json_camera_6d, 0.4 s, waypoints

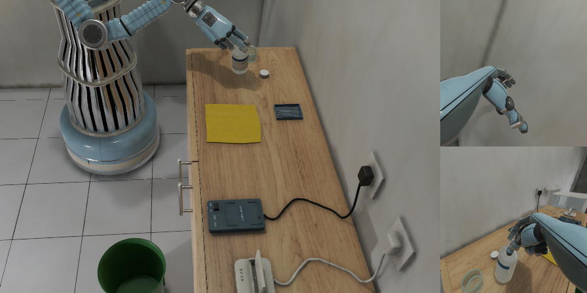R 61 -343 1421, 44 25 86, 62 61 -49, 22, tips 16 71 127, 26 110 128, 7 109 127, -9 63 65, -21 61 57. L 134 -740 1614, 78 62 7, -50 69 -52, 108, tips 16 -23 126, 25 -155 127, 7 -155 127, -11 -156 122, -28 -156 103. Camera 1729, 4 -66 -75
{"right": {"position": [0.061, -0.343, 1.421], "rotation": [0.654, -0.748, -0.114, 0.615, 0.614, -0.494], "gripper": 0.022, "thumb": [0.016, 0.071, 0.127], "index": [0.026, 0.110, 0.128], "middle": [0.007, 0.109, 0.127], "ring": [-0.009, 0.063, 0.065], "little": [-0.021, 0.061, 0.057]}, "left": {"position": [0.134, -0.740, 1.614], "rotation": [0.367, -0.370, -0.853, -0.505, 0.691, -0.517], "gripper": 0.108, "thumb": [0.016, -0.023, 0.126], "index": [0.025, -0.155, 0.127], "middle": [0.007, -0.155, 0.127], "ring": [-0.011, -0.156, 0.122], "little": [-0.028, -0.156, 0.103]}}

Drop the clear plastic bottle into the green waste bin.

{"right": {"position": [0.063, -0.368, 1.393], "rotation": [0.655, -0.747, -0.114, 0.616, 0.615, -0.493], "gripper": 0.018, "thumb": [0.016, 0.074, 0.127], "index": [0.026, 0.108, 0.127], "middle": [0.006, 0.108, 0.127], "ring": [-0.009, 0.063, 0.061], "little": [-0.021, 0.061, 0.054]}, "left": {"position": [0.134, -0.740, 1.614], "rotation": [0.367, -0.370, -0.854, -0.505, 0.692, -0.517], "gripper": 0.108, "thumb": [0.016, -0.023, 0.126], "index": [0.025, -0.155, 0.127], "middle": [0.007, -0.155, 0.127], "ring": [-0.011, -0.156, 0.122], "little": [-0.028, -0.156, 0.103]}}
